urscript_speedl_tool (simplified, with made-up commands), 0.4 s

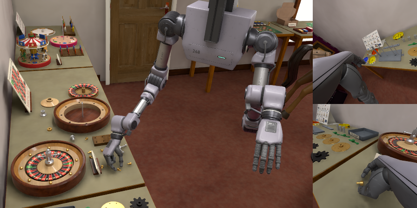R -106 1057 1157, 39 87 -30, -75 11 -66, 13, tips 15 27 125, 22 66 126, 5 44 75, -11 40 66, -27 38 60. L 400 640 776, 6 98 -20, 38 16 91, 96, tips 15 12 123, 26 -105 124, 5 -106 125, -16 -106 122, -40 -102 103. Base. Camera 1078, 4 50 86, 100 -9 0

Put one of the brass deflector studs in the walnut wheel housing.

right: speedl(in_tool([-0.010, 0.001, 0.013, 0.00, 0.00, 0.00]), a=5)
right: rq_move(221)
right: set_thumb([0.000, 0.000, 0.000])
right: set_index([0.000, 0.000, 0.000])
right: set_middle([0.000, 0.000, 0.000])
right: set_ring([0.000, 0.000, 0.000])
right: set_little([0.000, 0.000, 0.000])
left: speedl(in_tool([0.000, 0.000, 0.000, 0.00, 0.00, 0.00]), a=5)
left: rq_move(0)
left: set_thumb([0.000, 0.000, 0.000])
left: set_index([0.000, 0.000, 0.000])
left: set_middle([0.000, 0.000, 0.000])
left: set_ring([0.000, 0.000, 0.000])
left: set_little([0.000, 0.000, 0.000])
set_base([0.000, 0.000, 0.000])
